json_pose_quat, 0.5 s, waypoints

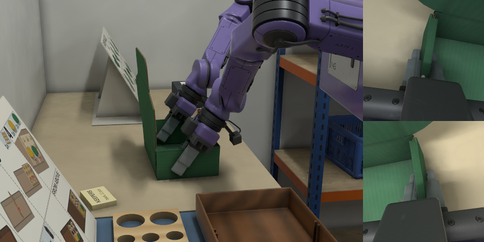R 551 -188 33, 58 9 -81, 15 -99 0, 13. L 513 39 30, 57 9 -81, 16 -99 0, 13. Base. Camera 545 1137 484, -4 -95 -30, -100 4 0
{"right": {"position": [0.551, -0.188, 0.033], "rotation": [0.026, -0.948, -0.072, -0.308], "gripper": 0.013}, "left": {"position": [0.513, 0.039, 0.030], "rotation": [0.024, -0.949, -0.075, -0.305], "gripper": 0.013}, "base": [0.000, 0.000, 0.000]}

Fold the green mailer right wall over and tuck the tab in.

{"right": {"position": [0.552, -0.187, 0.012], "rotation": [0.027, -0.948, -0.072, -0.308], "gripper": 0.028}, "left": {"position": [0.514, 0.038, 0.023], "rotation": [0.025, -0.947, -0.073, -0.313], "gripper": 0.000}}
